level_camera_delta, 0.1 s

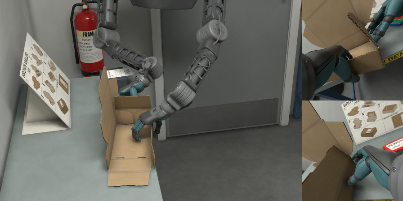R -154 1018 1657, -3 54 -84, -99 10 10, 72, tips 5 8 126, 21 96 126, 4 95 126, -12 94 122. L -74 1066 1550, -19 98 3, 96 18 22, 56, tips 16 -14 124, 21 -82 125, -1 -88 125, -13 -82 121. Base. Camera 1897, -3 51 86, 100 5 0

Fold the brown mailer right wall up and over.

R501500500503514504508t510493500i501500500m500500500 L504521515505502494501t499501500i500500500m505501505r500500500 B500500500
